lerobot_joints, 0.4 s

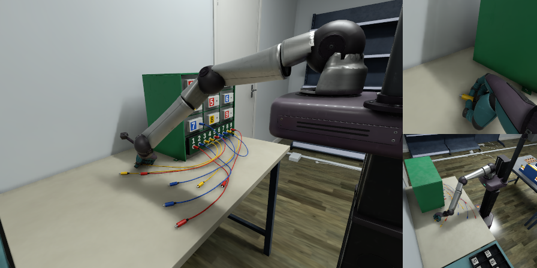R joints -3 102 40 43 58 -52 -21, 767 126 -4, 49 18 -85, 41 -91 4, 0, tips 19 35 105, 19 57 107, 7 43 67, -10 40 59, -21 40 54. Torso joints 866. Base. Camera -9 576 418, 61 -73 -31, -77 -63 -3
{"j1.pos": -3.0, "j2.pos": 101.6, "j3.pos": 40.5, "j4.pos": 43.3, "j5.pos": 57.8, "j6.pos": -52.1, "j7.pos": -21.3, "grip.pos": 0, "thumb_x.pos": 19.1, "thumb_y.pos": 34.6, "thumb_z.pos": 105.2, "index_x.pos": 18.7, "index_y.pos": 56.7, "index_z.pos": 107.3, "middle_x.pos": 6.6, "middle_y.pos": 43.4, "middle_z.pos": 66.8, "ring_x.pos": -9.6, "ring_y.pos": 39.9, "ring_z.pos": 59.2, "little_x.pos": -21.0, "little_y.pos": 39.8, "little_z.pos": 53.6, "t1.pos": 866.4, "forward.pos": 0.0, "left.pos": 0.0, "turn_left.pos": 0.0}

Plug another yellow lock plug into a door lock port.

{"j1.pos": -2.0, "j2.pos": 99.4, "j3.pos": 40.5, "j4.pos": 46.4, "j5.pos": 58.0, "j6.pos": -53.1, "j7.pos": -21.0, "grip.pos": 0, "thumb_x.pos": 19.0, "thumb_y.pos": 42.1, "thumb_z.pos": 101.6, "index_x.pos": 20.5, "index_y.pos": 48.7, "index_z.pos": 102.7, "middle_x.pos": 6.7, "middle_y.pos": 44.4, "middle_z.pos": 62.9, "ring_x.pos": -10.6, "ring_y.pos": 41.6, "ring_z.pos": 56.3, "little_x.pos": -21.2, "little_y.pos": 40.9, "little_z.pos": 51.2, "t1.pos": 866.2, "forward.pos": 0.0, "left.pos": 0.0, "turn_left.pos": 0.0}
